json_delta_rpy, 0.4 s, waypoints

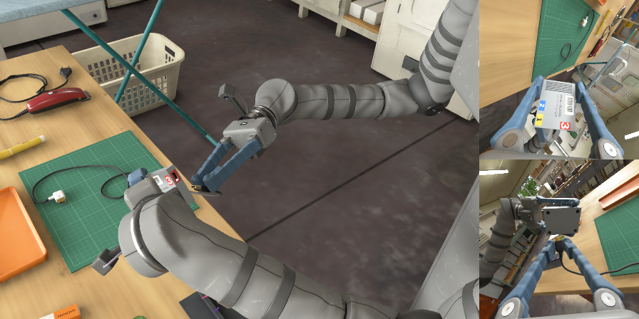R 485 -121 123, 57 81 -13, 66 -55 -51, 17. L 579 -82 123, 22 -79 -57, 49 -41 77, 69. Camera 446 449 676, -2 -75 -66, -100 2 2

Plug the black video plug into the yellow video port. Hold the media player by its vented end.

{"right": {"position": {"x": -17.7, "y": 33.3, "z": 5.9}, "rotation": {"roll": 11.2, "pitch": 1.7, "yaw": -10.7}, "grip": 0.00}, "left": {"position": {"x": -8.3, "y": 2.8, "z": 9.6}, "rotation": {"roll": -13.6, "pitch": 14.5, "yaw": 2.5}, "grip": 0.48}}
